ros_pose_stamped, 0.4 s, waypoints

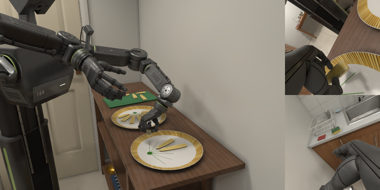R 533 -127 1205, 73 53 -43, 47 -85 -25, 81, tips 13 -10 103, 18 89 104, 3 90 105, -11 90 102, -24 88 86. L 467 177 875, 8 -19 -98, 90 44 -1, 11, tips 14 -23 91, 15 -55 92, 5 -38 54, -9 -35 48, -18 -34 44. Base. Camera 851 -661 1379, -41 85 -33, 90 43 -3
right_pose: {position: {x: 0.5329, y: -0.1270, z: 1.2050}, orientation: {x: -0.834, y: -0.146, z: -0.479, w: 0.233}}
right_gripper: {position: 0.0806}
right_thumb: {thumb_x: 0.0125, thumb_y: -0.0104, thumb_z: 0.1033}
right_index: {index_x: 0.0178, index_y: 0.0890, index_z: 0.1043}
right_middle: {middle_x: 0.0033, middle_y: 0.0896, middle_z: 0.1053}
right_ring: {ring_x: -0.0106, ring_y: 0.0899, ring_z: 0.1022}
right_little: {little_x: -0.0236, little_y: 0.0879, little_z: 0.0858}
left_pose: {position: {x: 0.4669, y: 0.1768, z: 0.8750}, orientation: {x: 0.526, y: 0.844, z: -0.059, w: 0.087}}
left_gripper: {position: 0.0107}
left_thumb: {thumb_x: 0.0143, thumb_y: -0.0228, thumb_z: 0.0905}
left_index: {index_x: 0.0145, index_y: -0.0546, index_z: 0.0915}
left_middle: {middle_x: 0.0053, middle_y: -0.0376, middle_z: 0.0539}
left_ring: {ring_x: -0.0088, ring_y: -0.0352, ring_z: 0.0485}
left_little: {little_x: -0.0180, little_y: -0.0343, little_z: 0.0437}
base: {forward: 0.0000, left: 0.0000, turn_left: 0.000}

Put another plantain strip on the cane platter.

right_pose: {position: {x: 0.5331, y: -0.1267, z: 1.2052}, orientation: {x: -0.834, y: -0.147, z: -0.479, w: 0.233}}
left_pose: {position: {x: 0.4680, y: 0.1747, z: 0.8275}, orientation: {x: 0.531, y: 0.841, z: -0.059, w: 0.086}}
left_gripper: {position: 0.0000}
left_thumb: {thumb_x: 0.0141, thumb_y: -0.0240, thumb_z: 0.0890}
left_index: {index_x: 0.0146, index_y: -0.0514, index_z: 0.0896}
left_middle: {middle_x: 0.0053, middle_y: -0.0376, middle_z: 0.0538}
left_ring: {ring_x: -0.0090, ring_y: -0.0354, ring_z: 0.0483}
left_little: {little_x: -0.0177, little_y: -0.0343, little_z: 0.0436}
base: {forward: 0.0001, left: -0.0001, turn_left: -0.001}
